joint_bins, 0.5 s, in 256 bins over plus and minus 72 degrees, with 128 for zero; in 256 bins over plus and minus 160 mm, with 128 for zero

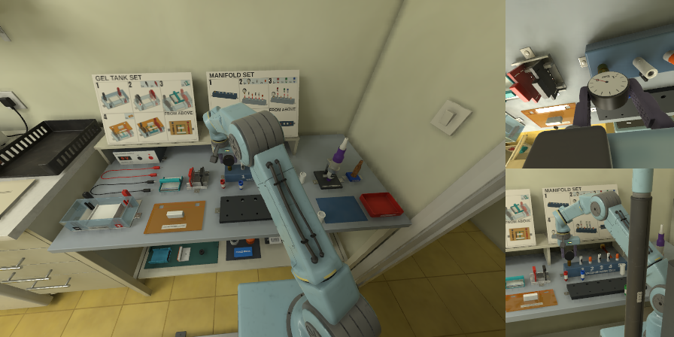R joints -29 46 -7 71 -16 75 1, 622 265 110, 0 0 -100, 0 -100 0, 49. Torso joints 445. Base. Head -4 44. Camera 21 179 636, 72 -5 -70, -7 -100 0

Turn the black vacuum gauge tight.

119 134 102 120 147 138 215 138 128 128 128 128 128 128
